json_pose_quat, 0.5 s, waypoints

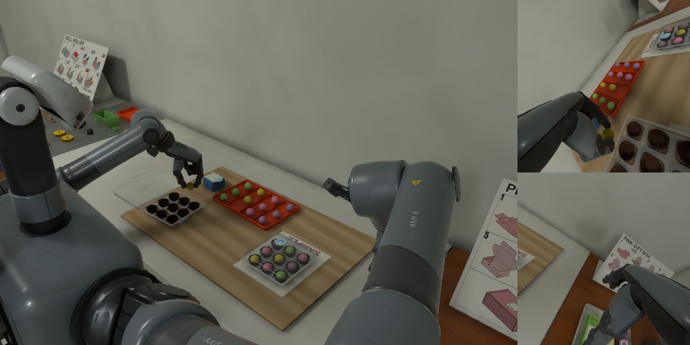R 481 -326 242, -1 1 -100, 99 -13 -1, 96, tips 17 -13 122, 29 106 123, 6 107 125, -18 107 121. L 546 375 78, 0 0 -100, -90 43 0, 8, tips 17 -28 124, 25 -61 125, 6 -44 72, -13 -40 64. Camera -87 -590 750, 60 63 -49, 72 -69 -1
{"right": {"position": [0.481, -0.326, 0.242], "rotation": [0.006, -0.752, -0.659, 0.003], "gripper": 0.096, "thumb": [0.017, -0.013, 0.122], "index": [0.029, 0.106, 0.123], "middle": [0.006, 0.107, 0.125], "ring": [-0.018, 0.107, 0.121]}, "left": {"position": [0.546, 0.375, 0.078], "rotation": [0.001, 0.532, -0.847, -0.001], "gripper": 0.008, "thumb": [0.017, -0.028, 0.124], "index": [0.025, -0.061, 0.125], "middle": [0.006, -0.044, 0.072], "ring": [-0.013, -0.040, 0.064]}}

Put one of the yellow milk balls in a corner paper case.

{"left": {"position": [0.515, 0.423, 0.064], "rotation": [0.002, 0.526, -0.850, -0.001], "gripper": 0.000, "thumb": [0.018, -0.031, 0.123], "index": [0.025, -0.058, 0.124]}}
